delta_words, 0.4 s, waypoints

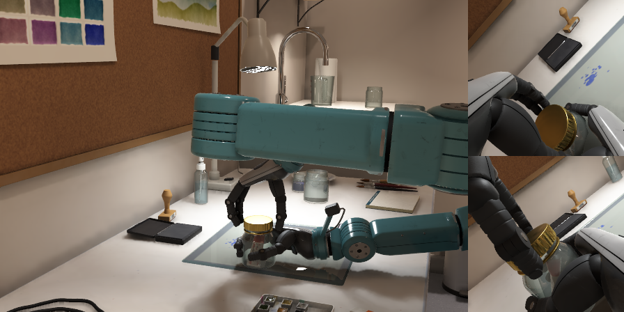R 29 387 1042, -85 21 -48, -49 0 87, 34, tips 15 21 123, 21 72 124, 4 68 124. L 53 327 1053, 0 100 1, 91 0 -42, 70, tips 15 -4 125, 21 -89 125, 4 -89 126. Camera 424, 0 18 98, 100 -1 0

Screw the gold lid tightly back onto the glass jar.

R right 0 tipaway 0 close 15t504531491i499484498m500485493 L left 1 up 2 away 2 tipaway 0 close 10t500496500i500506500m500505500
